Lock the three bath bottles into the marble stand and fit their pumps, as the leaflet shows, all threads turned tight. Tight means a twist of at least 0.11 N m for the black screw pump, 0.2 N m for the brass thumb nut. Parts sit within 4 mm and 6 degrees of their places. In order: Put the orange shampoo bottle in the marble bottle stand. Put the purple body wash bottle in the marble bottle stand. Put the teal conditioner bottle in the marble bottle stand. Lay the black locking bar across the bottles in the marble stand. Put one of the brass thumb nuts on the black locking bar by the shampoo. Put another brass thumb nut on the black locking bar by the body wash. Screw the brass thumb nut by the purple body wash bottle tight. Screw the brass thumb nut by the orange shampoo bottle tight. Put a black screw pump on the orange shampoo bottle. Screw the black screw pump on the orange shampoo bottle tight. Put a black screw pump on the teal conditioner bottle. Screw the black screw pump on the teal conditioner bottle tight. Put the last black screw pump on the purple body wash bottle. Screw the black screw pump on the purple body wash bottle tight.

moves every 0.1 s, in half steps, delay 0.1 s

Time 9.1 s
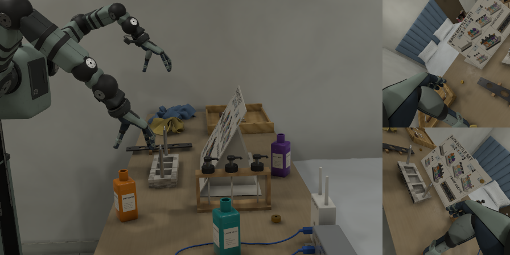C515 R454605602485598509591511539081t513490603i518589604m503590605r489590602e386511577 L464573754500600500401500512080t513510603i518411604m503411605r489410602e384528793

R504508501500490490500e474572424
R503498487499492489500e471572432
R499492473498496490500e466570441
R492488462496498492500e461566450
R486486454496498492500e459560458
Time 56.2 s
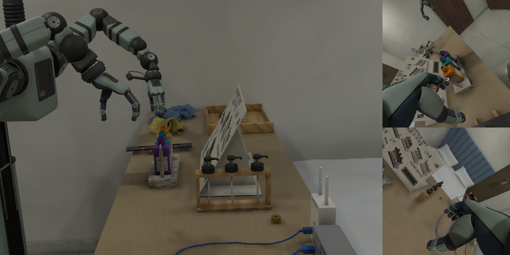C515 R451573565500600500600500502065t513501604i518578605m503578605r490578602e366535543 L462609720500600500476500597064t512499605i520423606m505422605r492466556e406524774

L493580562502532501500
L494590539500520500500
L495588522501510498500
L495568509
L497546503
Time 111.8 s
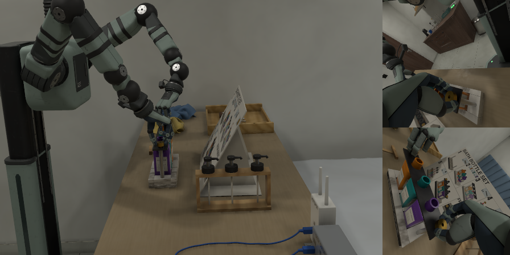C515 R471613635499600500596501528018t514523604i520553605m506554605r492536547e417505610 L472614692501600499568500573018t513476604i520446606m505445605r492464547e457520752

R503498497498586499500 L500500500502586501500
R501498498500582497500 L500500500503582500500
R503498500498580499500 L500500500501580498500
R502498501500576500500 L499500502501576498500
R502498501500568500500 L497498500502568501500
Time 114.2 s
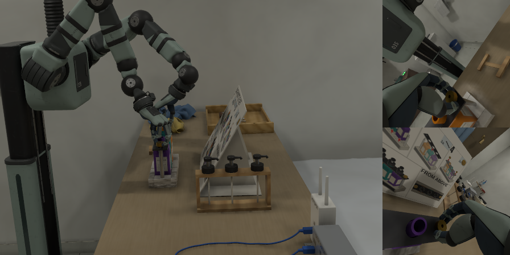C515 R471613634500600500578500437024t512519604i520554605m506556605r492536547e429501647 L472614691501600500599499487024t513479605i520443605m506442606r492464547e453525726

Rr500498505 Li500495500r500501504
Rt500497500r500498505 Lr500501504
Rt500501500r500499505 Lr500501505
Lm500500499r500501504
R497498503500494500500 L499498502500494500500r500501504
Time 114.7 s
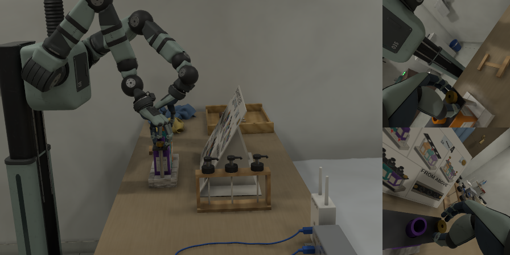C515 R471613634500600500578500437034t512515605i520562605m506562605r492534554e429501647 L472614691501600500599499487032t513483605i520438605m506438606r492466553e453525726

R499498502500470500500r500500501 L499498502500470500500
R497498500500446500500 L496500502500446500500
R496498499498430499500 L497498503500430500500
R494500498498424499500 L496498502499424502500
R494500498500418500500e462512396 L496498502499420502500e513492581
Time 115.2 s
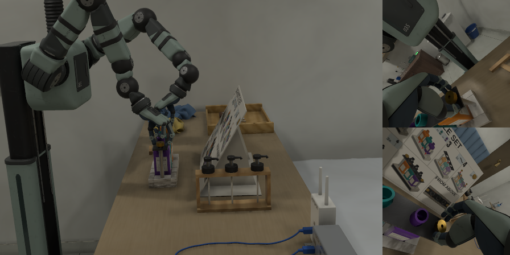C515 R471613634500600500598500480034t512516605i520562605m506562605r492534555e424500626 L472614692500600500594500534032t513483605i520438605m506438605r492466556e457523739

R494498501500414500500e472512430 L497498500500416500500
R496496502498408499500 L499498504500410500500
R497498503498400499500 L499498504500402500500
R496500502500392500500 L497498503500396500500
R496500499500388500500 L497498500500394500500
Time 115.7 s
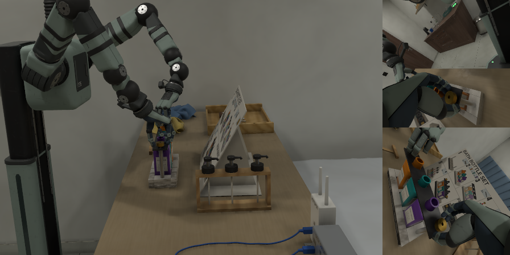C515 R471613635500600500579500561034t512516605i520562605m506562605r492534555e418506609 L471614692500600501536499593032t513483605i520438605m506438605r492466556e456518759

R496500499499386502500 L500498500498390499500e485486540
R496500502499386502500 L500500500500388500500
R497500503500390500500 L500498500500392500500
R496498502502398501500 L498498499500400500500e485472446
R496498502502406501500 L498498499498408499500e486478426
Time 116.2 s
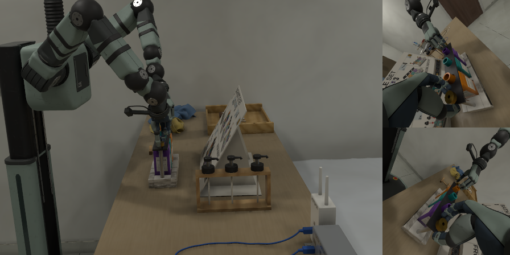C515 R471613634501600500491500600034t512516605i520562605m506562605r492534555e429514613 L471614692499600500443499582032t513483605i520438605m506438605r492466556e451512758

R496500502499410502500 L498498499500410497500e482480405
R497500503499410502500 L500498500500410500500e489500403
R497498503500410500500 L500498500500410500500e500522412
R497498503500404500500 L500500500500402500500e494528404
R499498504498398499500 L499500502502396501500
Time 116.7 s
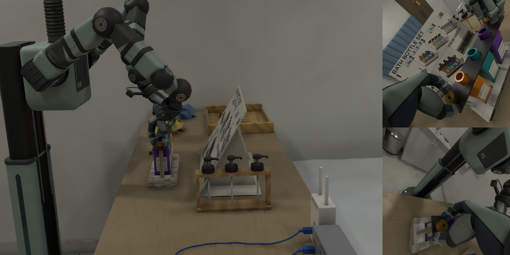C515 R470613634500600500420500560034t512516605i520562605m506562605r492534555e441520629 L472614691500600499401500514032t513483605i520438605m506438605r492466556e449513735

R499498504500408500500 L499500502502406501500
R496498505500424500500 L496498502501424498500
R496498505500456500500 L496500502501454498500e486510460
hold
R499498502500498500500
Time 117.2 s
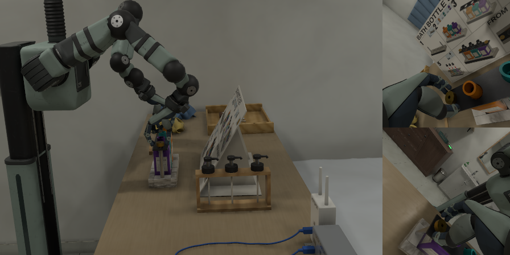C515 R470613634500600500400500509034t512516605i520562605m506562605r492534555e445522647 L472614691501600500408501460032t513483605i520438605m506438605r492466556e444516720

hold
hold
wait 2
L499500504
hold
hold
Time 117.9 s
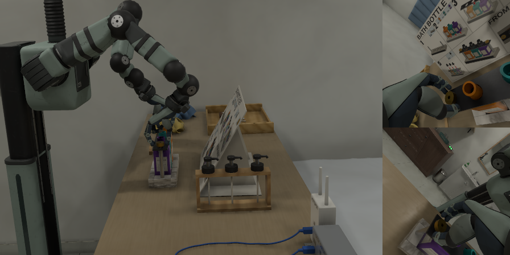C515 R470613634500600500400500509034t512516605i520562605m506562605r492534555e445522647 L472614691501600500408501461032t513483605i520438605m506438605r492466556e444516720

hold
Rt500503500i500497500m500497500 Lt500496500i499504500m500502501
Rt500507500i500494500m500494500 Lt500493500i499507500m500506501
Rt500510500i500491500m500491500 Lt500490500i500510500m500509500
Rt500503500i500497500m499500500 Lt500495500i500505500m500506500
Rt501505498i500499499m500499499 Lt500501500i500505500m500506500
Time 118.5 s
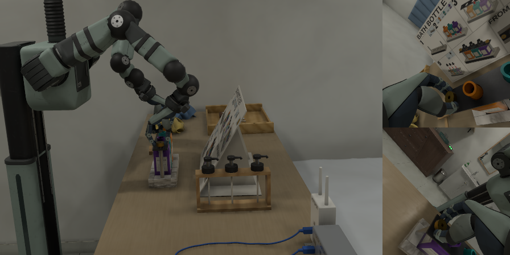C515 R471613634500600500400500509022t512521605i520555605m505556605r492534555e445522647 L472614691500600500408500461021t512478605i520445606m506444606r492466556e444516720

Rt501511496i499498498m500497498r500500498 Lt501493498i499503499m499503499r500500499
Rt502516495i499495498m500493498 Lt501486496i499505498m499505497r500500498
Rt501513496m500495498r500500497 L496498502t502480493i499507497m499507496r500500497
R494498501498510499500t501514496i499495499 L496498502500510500500t502481494
R494498501498534499500r500500498 L497498503500534500500i499509497m500508497r500500498
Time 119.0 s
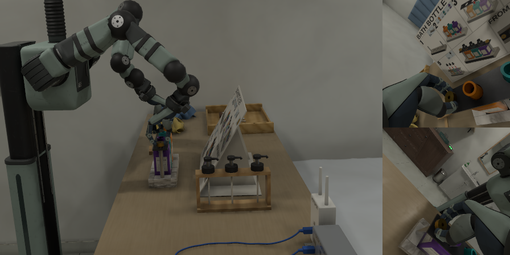C515 R471613634500600500401500512019t512523604i520555604m505555604r492534552e445522646 L472614691500600500407500463018t513476604i520446605m505446605r492466553e444516720

R496498502500562500500t502515496i499494499m500495499r500500498 L499496502498558499500r500500498
R497498500500584500500r500500498 L499498502498580499500r500500498
R497498500500594500500r500500498 L499498502500592500500t500485496i498508498m500506498r500500498
R497500500500598500500 L497498500500596500500t500484496r500500498
R497500500500598500500t504514496m499494498r500501498 L497498500498596499500t500487496i499506498m500505498r500500498e520490607
